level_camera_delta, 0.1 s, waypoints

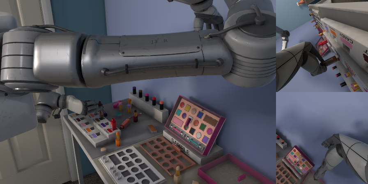R 214 191 807, 0 100 0, 71 0 71, 104, tips 9 -10 133, 25 112 135, 7 113 135, -11 113 131. L -193 508 1027, 81 17 57, -58 0 82, 6, tips 16 -34 134, 17 -63 135, 7 -49 68, -11 -46 60. Camera 614, -1 39 92, 100 3 0

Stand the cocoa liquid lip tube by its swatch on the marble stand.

R501500500 L500506498498503502494t502479493i504521491m500500500r500501501
